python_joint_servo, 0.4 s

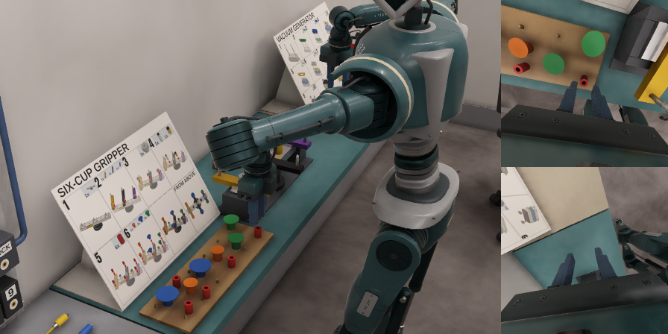R joints 67 87 -75 127 -96 85 -39, 326 -359 172, 0 -1 -100, -98 17 0, 39. L joints 91 62 -124 133 -114 66 -105, 291 237 72, -1 0 -100, -1 -100 0, 28. Torso joints 494. Base. Camera -351 1486 1027, 40 -76 -50, -88 -47 0
right.servo_j([1.171, 1.510, -1.303, 2.219, -1.670, 1.487, -0.687])
right.gripper.move(0.039)
left.servo_j([1.581, 1.085, -2.165, 2.324, -1.987, 1.157, -1.827])
left.gripper.move(0.028)
torso.move(0.494)
base.move(0.000, 0.000, 0.000)

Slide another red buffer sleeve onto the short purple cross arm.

left.servo_j([1.550, 1.070, -2.173, 2.303, -2.020, 1.136, -1.815])
